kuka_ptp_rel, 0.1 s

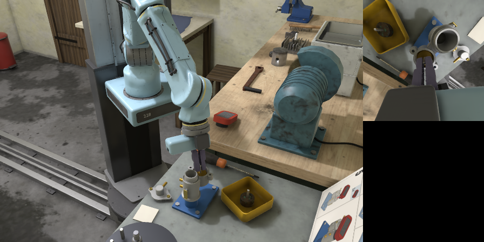R joints 25 40 21 96 -36 35 14, 649 -116 97, 30 -6 -95, -20 -98 -1, 4. Torso joints 526. Base. Camera 1163 -471 652, -72 42 -56, 52 85 -2

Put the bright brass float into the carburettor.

PTP_REL {A1 -0.09, A2 0.12, A3 -0.11, A4 0.06, A5 -0.04, A6 -0.21, A7 0.18}
GRIP(0.0)
